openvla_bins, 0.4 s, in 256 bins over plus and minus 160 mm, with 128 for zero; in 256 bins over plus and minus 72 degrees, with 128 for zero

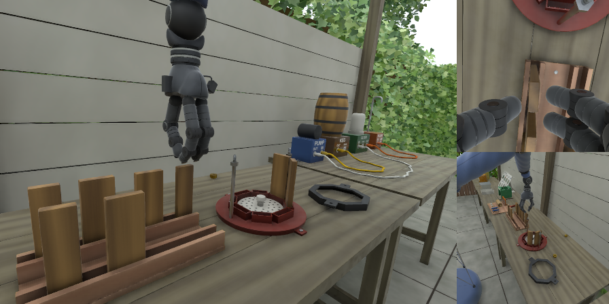R -96 -3 525, -5 98 20, 68 18 -71, 24, tips 0 -23 176, 15 23 177, -15 22 177. Base. Camera 297, 6 -98 -20

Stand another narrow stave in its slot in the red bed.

127 151 132 128 129 128 26 128 129 129 128 126 129 128 126 129 128 128 128
